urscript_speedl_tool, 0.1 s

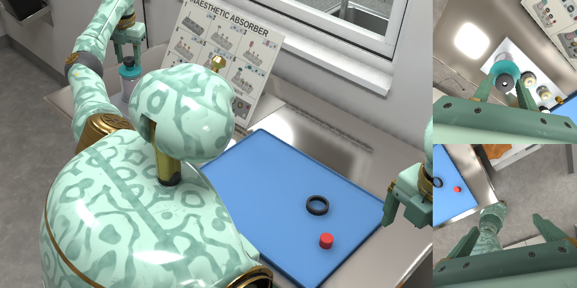R 310 632 491, 0 100 0, 55 0 -84, 110. L -265 817 1325, 0 100 0, 96 0 -29, 46. Base. Camera 993, 0 66 75, 100 0 0

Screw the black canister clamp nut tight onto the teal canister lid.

speedl(in_tool([0.000, 0.000, 0.000, 0.00, 0.00, 0.00]), a=5) # right
rq_move(0) # right
speedl(in_tool([-0.003, -0.004, 0.003, 0.00, 0.02, -2.06]), a=5) # left
rq_move(148) # left
set_base([0.000, 0.000, 0.00])
